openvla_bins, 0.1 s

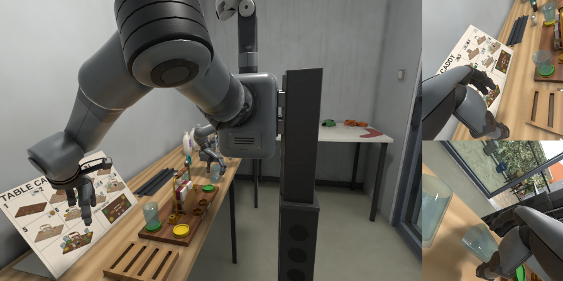R 25 175 1193, -6 100 -1, 91 5 -41, 70, tips 17 3 124, 27 89 125, 6 90 125, -16 90 121. L -332 190 572, 7 96 27, 46 21 -86, 72, tips 17 -2 123, 28 -90 125, 6 -91 124, -13 -40 66. Base. Camera 545, -6 -96 -27

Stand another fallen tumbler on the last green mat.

128 133 129 128 128 128 187 128 128 128 128 128 128 128 128 128 128 128 128 128 128 128 128 128 128 193 128 128 128 128 128 128 128 128 128 128 128 128 128 128 128
